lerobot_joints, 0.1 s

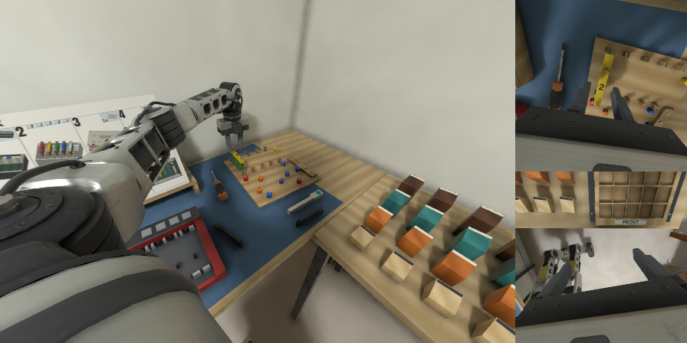R joints 32 101 -10 119 -71 104 -153, 294 -405 248, 0 0 -100, 0 -100 0, 110. L joints 81 53 -71 43 -102 95 60, 520 524 112, 0 0 -100, 94 -33 0, 37. Torso joints 390. Base. Head 40 37. Camera 106 56 457, 61 51 -60, 64 -77 0
{"right_j1.pos": 31.6, "right_j2.pos": 101.0, "right_j3.pos": -10.2, "right_j4.pos": 118.7, "right_j5.pos": -70.8, "right_j6.pos": 104.2, "right_j7.pos": -152.8, "right_grip.pos": 100, "left_j1.pos": 81.4, "left_j2.pos": 53.2, "left_j3.pos": -70.7, "left_j4.pos": 43.3, "left_j5.pos": -102.5, "left_j6.pos": 94.7, "left_j7.pos": 59.6, "left_grip.pos": 34, "t1.pos": 390.4, "forward.pos": 0.0, "left.pos": 0.0, "turn_left.pos": 0.0, "pan.pos": 40.0, "tilt.pos": 37.2}

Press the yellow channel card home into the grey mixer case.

{"right_j1.pos": 31.7, "right_j2.pos": 101.0, "right_j3.pos": -10.3, "right_j4.pos": 118.7, "right_j5.pos": -70.8, "right_j6.pos": 104.2, "right_j7.pos": -152.9, "right_grip.pos": 100, "left_j1.pos": 79.2, "left_j2.pos": 53.2, "left_j3.pos": -70.9, "left_j4.pos": 43.6, "left_j5.pos": -102.3, "left_j6.pos": 92.6, "left_j7.pos": 59.9, "left_grip.pos": 34, "t1.pos": 390.4, "forward.pos": 0.0, "left.pos": 0.0, "turn_left.pos": 0.0, "pan.pos": 40.0, "tilt.pos": 37.2}
